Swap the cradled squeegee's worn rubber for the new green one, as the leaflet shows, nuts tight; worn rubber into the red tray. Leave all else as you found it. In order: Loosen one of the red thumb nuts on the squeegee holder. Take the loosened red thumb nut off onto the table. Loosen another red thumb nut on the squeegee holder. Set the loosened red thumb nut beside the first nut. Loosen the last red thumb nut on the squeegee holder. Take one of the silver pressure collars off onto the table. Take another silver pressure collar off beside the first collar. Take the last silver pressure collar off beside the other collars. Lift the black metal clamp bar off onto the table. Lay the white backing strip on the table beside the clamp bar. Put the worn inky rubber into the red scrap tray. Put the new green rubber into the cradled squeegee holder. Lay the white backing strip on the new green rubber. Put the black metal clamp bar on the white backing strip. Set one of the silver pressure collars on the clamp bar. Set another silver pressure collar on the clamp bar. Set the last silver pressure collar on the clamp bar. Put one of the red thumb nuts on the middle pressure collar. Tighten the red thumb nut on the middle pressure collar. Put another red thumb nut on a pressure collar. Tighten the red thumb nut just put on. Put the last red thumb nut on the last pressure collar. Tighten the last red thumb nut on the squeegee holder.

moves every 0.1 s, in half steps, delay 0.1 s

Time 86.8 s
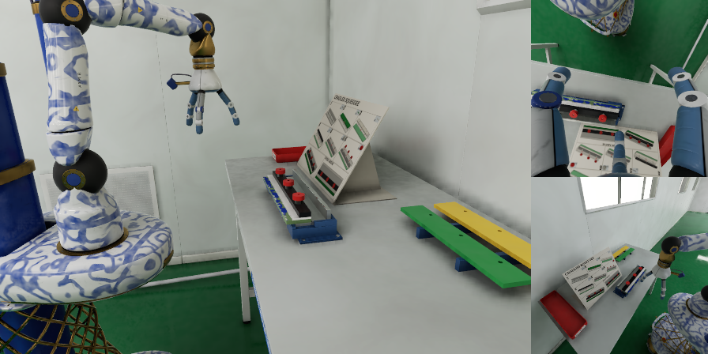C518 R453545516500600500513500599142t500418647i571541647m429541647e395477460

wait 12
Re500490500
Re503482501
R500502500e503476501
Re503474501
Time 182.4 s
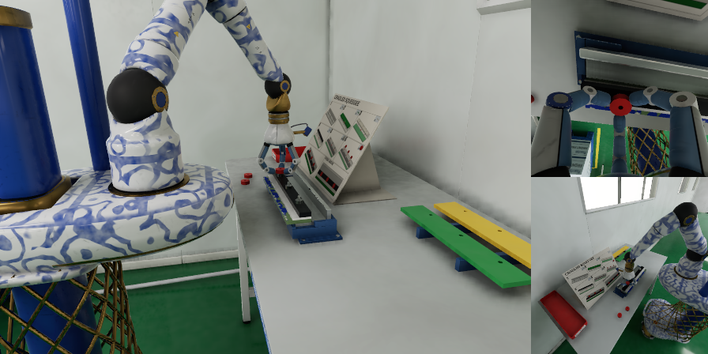C518 R503584519499600500465500406028t500479633i520511633m481511633e460460488

R499500498499554498500t500498500i499500500m505497500
R499500498498524501500t500499499i498500499m501499499
R499500498498506501500t500502498i494498497m504498497
R500500500500500500500t500506496i490496494m507496494
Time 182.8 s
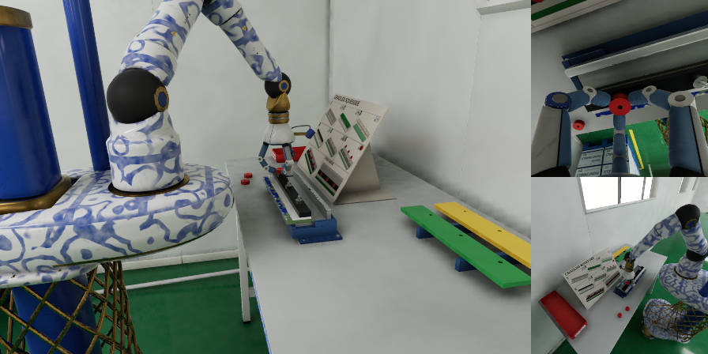C518 R503584519499600500443499418026t500478632i520510633m483510633e458461490

Rt500503499i494498497m505497497
R500498500500484500500t500503498i492497496m506497496
R500498500500460500500t500504498m507496496
R500498500500430500500
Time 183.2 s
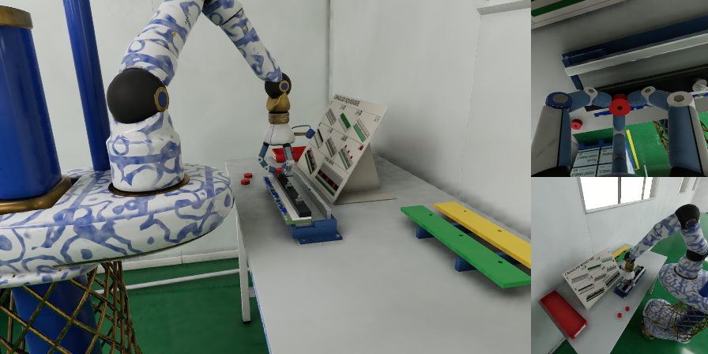C518 R503584519500600500454500411024t500480632i518510632m483509632e459461489

R499498498500402500500i492495495m508496495
R499498498501386502500t500505497i491495494m510496494
R499498498501380502500t500506497i490494494m511496494
R502498499501380502500
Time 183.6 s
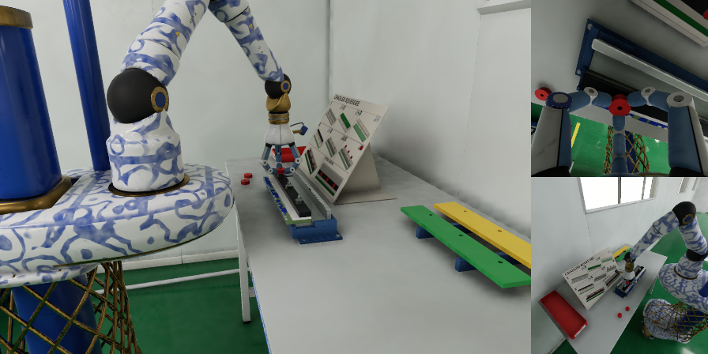C518 R503584519500600500530500405024t500480632i518510632m483509632e465459484

R502498499500380500500
R502498499500380500500
R503498501501380502500e538498470
R503498501501382502500
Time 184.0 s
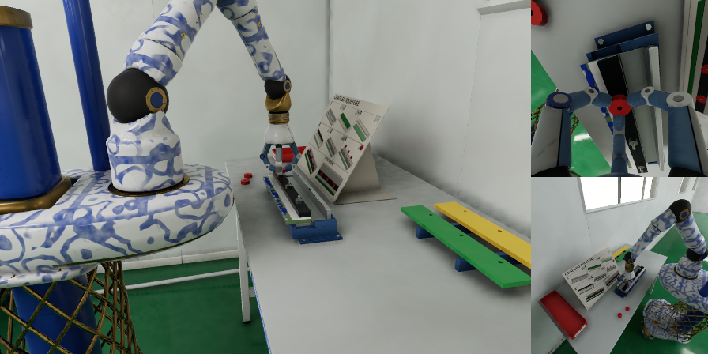C518 R503584518500600499593500463024t500480632i518510632m483509632e472458479

R503498501501382502500
R503498503501380502500
R503498503501380502500
R503498503502382499500
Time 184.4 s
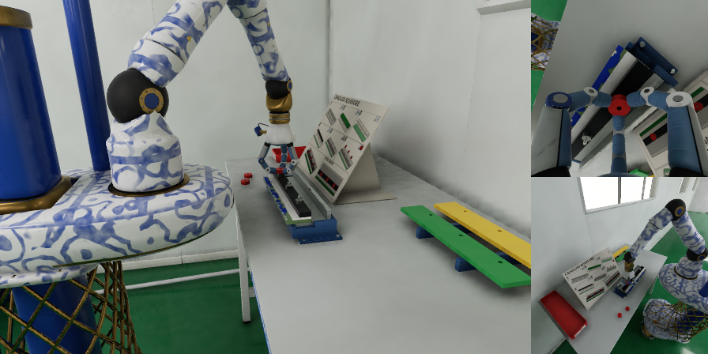C518 R504584518500600499588501548024t500479632i518509632m483508632e479459474

R502498506502382499500
R502498506501380502500
R502498506501380502500
R500498506500380500500t500508496
